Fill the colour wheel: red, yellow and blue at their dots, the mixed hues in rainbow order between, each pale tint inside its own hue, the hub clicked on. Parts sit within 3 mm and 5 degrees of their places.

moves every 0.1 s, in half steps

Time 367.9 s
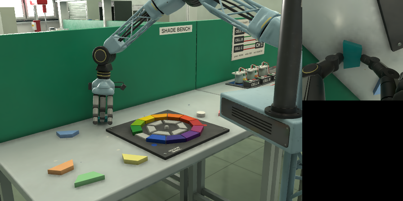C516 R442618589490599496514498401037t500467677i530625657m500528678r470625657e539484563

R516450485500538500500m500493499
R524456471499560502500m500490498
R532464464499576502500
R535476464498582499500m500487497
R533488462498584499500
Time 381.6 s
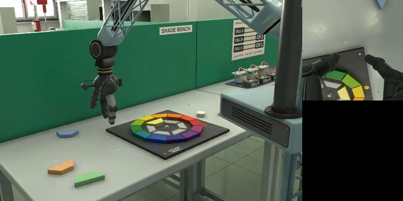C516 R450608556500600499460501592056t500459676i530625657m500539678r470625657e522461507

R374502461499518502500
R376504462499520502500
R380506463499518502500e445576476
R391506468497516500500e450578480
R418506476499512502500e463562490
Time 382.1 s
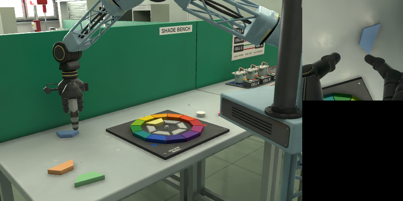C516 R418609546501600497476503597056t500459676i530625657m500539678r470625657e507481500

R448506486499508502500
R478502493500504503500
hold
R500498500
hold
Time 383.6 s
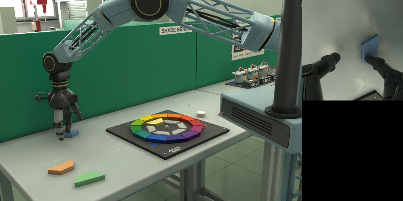C516 R411618543500600498505502600056t500459676i530625657m500539678r470625657e501493498

R517504480
R524504471
R530504467
R528504469m500499500
R522502474
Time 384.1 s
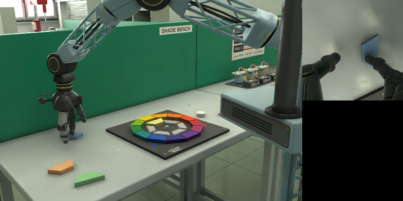C516 R417618536499600498505502600057t500459676i530625657m500539678r470625657e503487493

R515494484
R507486498498498499500
R502482521501492498500
R499486542506486499500
R497490550507484500500
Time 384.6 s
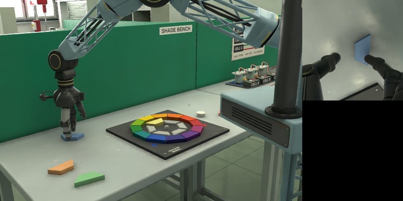C516 R418615539500600500499500600056t500459676i530625657m500538678r470625657e505484493

R498492546506484502500
R498494529
hold
R501500498501500498500
R501500498
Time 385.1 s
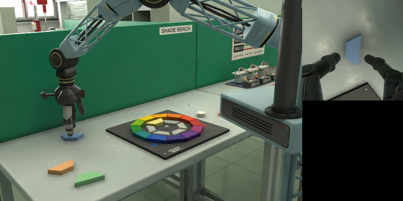C516 R417614546500600502492498600056t500459676i530625657m500538678r470625657e505485496

hold
R500502503
R500518503
R500534500500498500500
R498538499
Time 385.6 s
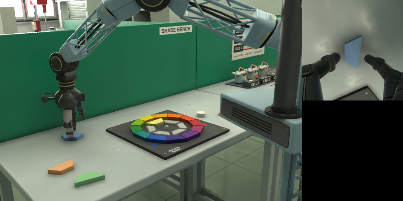C516 R417619546500600503491497600056t500459676i530625657m500538678r470625657e504488497

R498532499
R501516498
hold
hold
hold
Rt500506501m500492501
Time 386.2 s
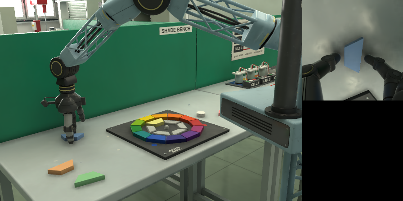C516 R417622546500600503491497600056t500459675i530625657m500538678r470625657e503490497

Rt500513501
Rm500492500
Rt500509500m500491500
R500502503
Rm500490499
Rm500489497
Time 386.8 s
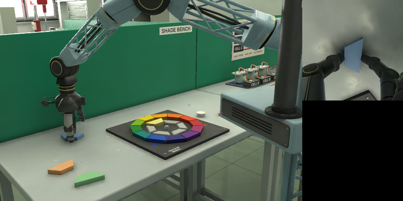C516 R417622546500600502491498600036t500469677i530625657m500528679r470625657e503490497

Rm500487496
hold
Rm500487496
hold
hold
R501486498
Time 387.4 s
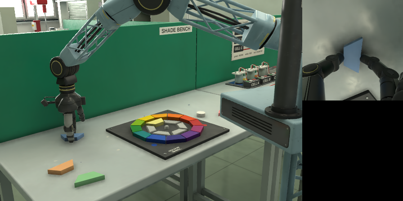C516 R417622546500600502491498600035t500468677i530625657m500527678r470625657e503490497

R504468498500498500500e508478489
R520452500500484500500e519458492
R541450498500466500500
R567456501500444500500
R587462498500426500500m500499500
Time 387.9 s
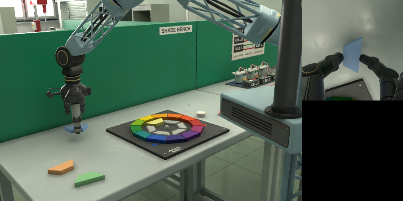C516 R423613546499600502474497596035t500467677i530625657m500526678r470625657e509477497

R598474499500418500500m500498500
R601488499498416499500m500497499
R604498498500412497500m500493498
R605500497500410497500m500490497
R608498496500408497500m500488496
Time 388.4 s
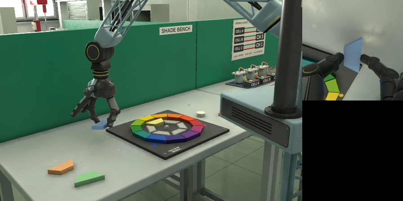C516 R449609545498600502413497549036t500468677i530625657m500527679r470625657e527456508

R611498499500406497500
R611500499500406497500
R613500500500406497500
R613504500500406497500e565466544
R613508500500406497500
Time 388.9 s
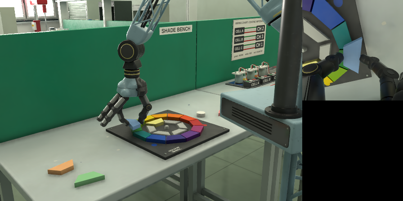C516 R482609545498600500411498455036t500467677i530625657m500526678r470625657e546444521

R608510496501408496500
R602514497500414497500
R584516498500428497500
R560516500501450498500
R533510500501472498500
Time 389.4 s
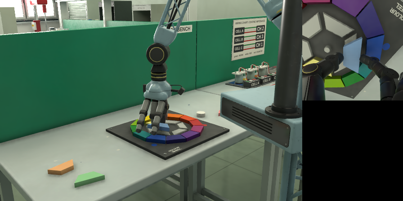C516 R506613544499600500462500407036t500467677i530625657m500526678r470625657e558440530

R513504500498488499500
R504500501498498499500
R502500501
R500500500
R497504500501502498500
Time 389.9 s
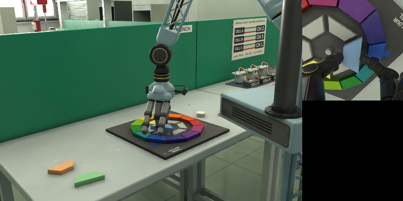C516 R508613544500600500467500406036t500467677i530625657m500526678r470625657e559440531

R494510501504502495500
R493516500
R496520499
R500518503
R500512500
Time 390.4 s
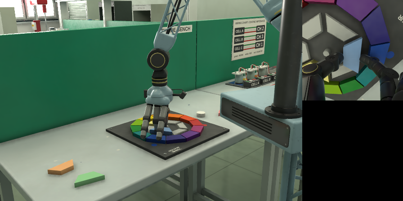C516 R507617544502600501466502406036t500467677i530625657m500526678r470625657e554443531

R498506499
Rm500498500
R502500501m500497500
Rm500496500
Rm500493499
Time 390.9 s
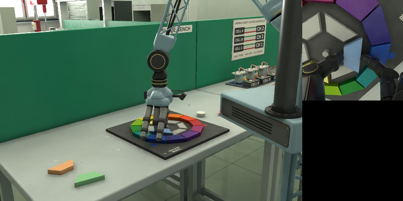C516 R507618544502600501466502406036t500468677i530625657m500527679r470625657e553444531

Rt500485499m500503500
Rm500506500
Rt500485499m500507499
Rt500493500m500507499
Rt500500501m500508500
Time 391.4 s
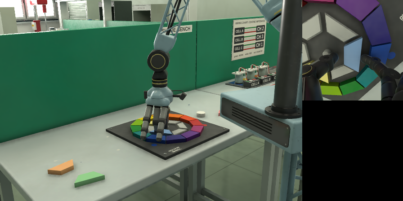C516 R507618544502600501466502406053t500453676i530625657m500529677r470625657e553444531

Rt500504500m500509501
Rt500504500m500509502
Rt500503500m500507502
Rm500504502
Rm500502502
Rm500501502
Rm500501502
Rm500502502
R500492500t500503499m500510499
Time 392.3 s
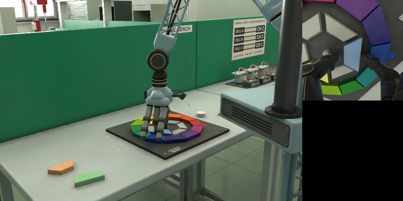C516 R507618544502600501466502406048t500457677i530625657m500529679r470625657e554443531

R501476498t500502499m500513499
R493462490501496498500m500513498
R479456472500492500500m500505500
R458466446500484500500m500499500
R437482420499476502500
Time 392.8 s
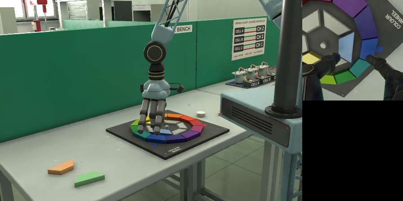C516 R502609538501600502473502404059t500459676i530625657m500541678r470625657e557439526

R423494399497470500500
R417498390497468500500e452516461
R416498389497466500500
R414498388499466502500
R416500389499466502500
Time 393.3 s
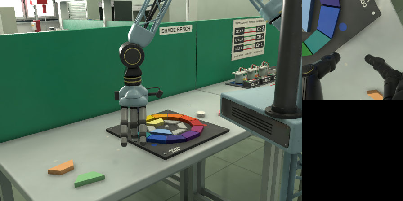C516 R481608509501600501502501400057t500459676i530625657m500539678r470625657e545443516

R416502389497466500500
R417504387496468502500
R416508389496468502500
R419514391497468500500
R423518399497470500500e440550463
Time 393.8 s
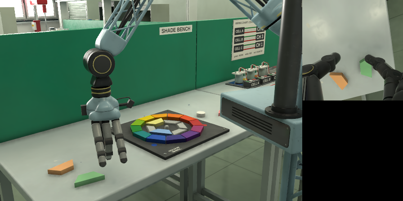C516 R460610482501600499530498404057t500459676i530625657m500539678r470625657e529454508

R436520419498476503500
R454518441498482503500
R475514466499490502500
hold
hold
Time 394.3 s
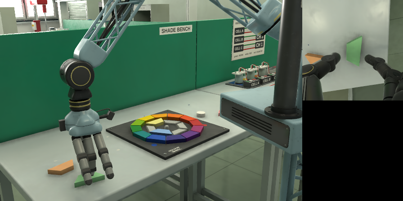C516 R447615466502600498546497411057t500459676i530625657m500539678r470625657e520463502

R502498501
hold
R501510498
R501526496
R501538496
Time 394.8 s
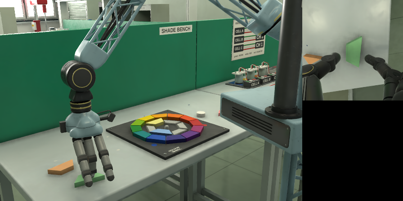C516 R448617465501600498545497411057t500459676i530625657m500539678r470625657e519464502

R500536497
R500524500
R502510501
hold
hold
Rt500508500m500492500
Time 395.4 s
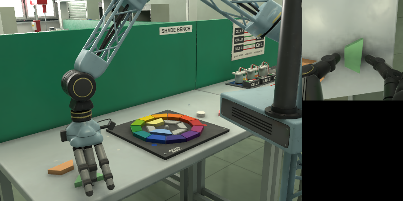C516 R447622465501600498545498411057t500459676i530625657m500539678r470625657e516467501

Rt500514500
Rm500492501
Rm500492500
Rm500492500
Rm500490499
Rm500489498
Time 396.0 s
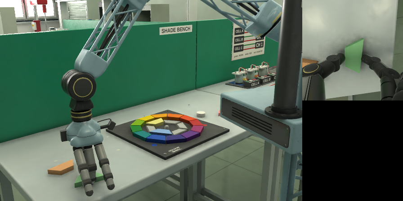C516 R448622465501600498545498411036t500471676i530625657m500530679r470625657e516467501

Rm500488497
Rm500487496
hold
Rm500487496
hold
R500498500
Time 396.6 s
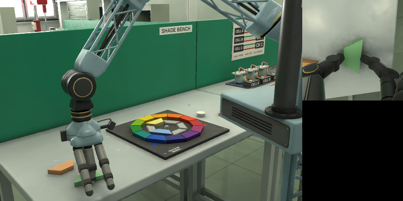C516 R448622465501600498545498411035t500469677i530625657m500528678r470625657e517467501

R500484500
R502466504
R513454522500512500500
R527452548500528500500
R546456582500548500500
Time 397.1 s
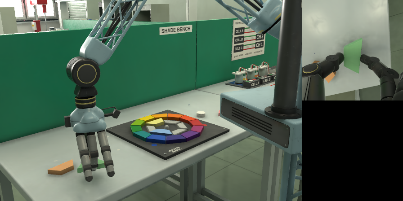C516 R451613472501600498532498405035t500468677i530625657m500527678r470625657e523460503

R560462610500564500500
R569476625500572500500
R573492630500574500500
R573500630501576498500
R571500631501576498500
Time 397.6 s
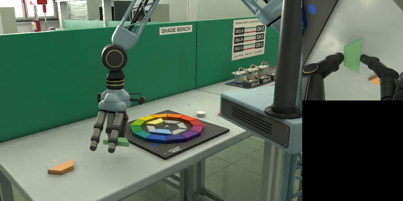C516 R468609502499600498472498404035t500468677i530625657m500527678r470625657e538447511

R571500631501576498500
R571502631500576497500e534482525
R570506630500576497500
R569508627501574498500
R567512623501570498500
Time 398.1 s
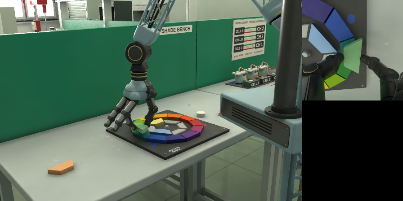C516 R488610541499600499412498452035t500468677i530625657m500527678r470625657e547443520

R563514613501564498500
R546516585501548498500
R529514554501532498500
R514508525501516498500
hold
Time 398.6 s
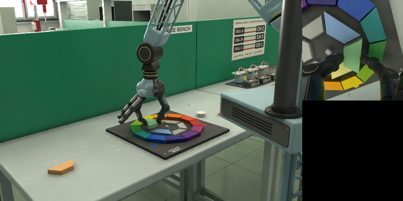C516 R497613557499600499401499484035t500468677i530625657m500527678r470625657e550444527

hold
R501498498
hold
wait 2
R500500497
hold
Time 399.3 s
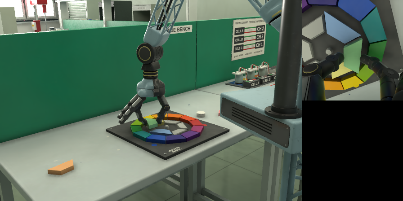C516 R497613557499600500401499483035t500468677i530625657m500527678r470625657e549444527

hold
hold
R497506500500498497500
R497514500500498493500
R497520500
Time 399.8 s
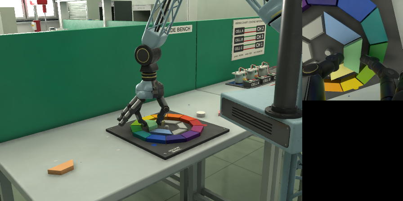C516 R497615557503600500402502482035t500468677i530625657m500527678r470625657e547446526

R498518499
R503512500
R502508501
hold
hold
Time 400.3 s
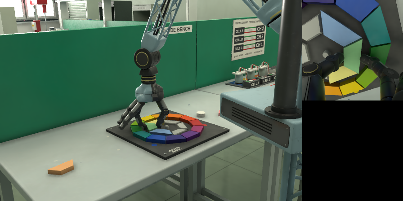C516 R497618557503600500402503482035t500468677i530625657m500527678r470625657e545448527

R500500500
hold
hold
hold
Rt500485499m500507500
Rm500508500
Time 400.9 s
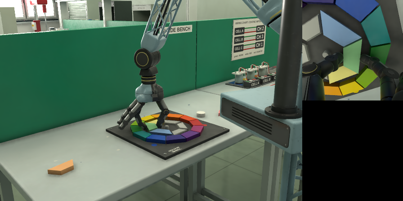C516 R497618557503600500402503482041t500463677i530625657m500528678r470625657e545448527

Rt500486499
Rt500493500m500510501
Rt500501500m500510501
Rt500504501m500510502
Rm500508502
Rm500506502
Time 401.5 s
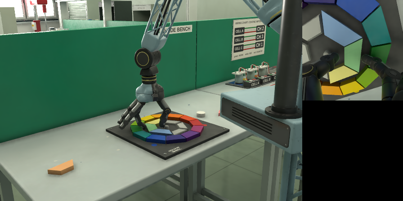C516 R497618557503600500402502482051t500457677i530625657m500531678r470625657e545448527

Rm500504502
Rt500501500m500503502
Rm500503502
hold
R498500499t500505499m500506500
R500484500t500502499m500511499
R497468498t500501499m500512499
R483458482500506500500m500509499
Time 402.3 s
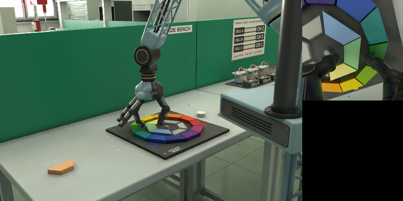C516 R497614557502600500402502482055t500460676i530625657m500538678r470625657e547446526

R464460461500514500500m500502500
R437474435500524500500m500498500
R415490413499532502500
R402498401500536503500
R401500395500538503500e444520418
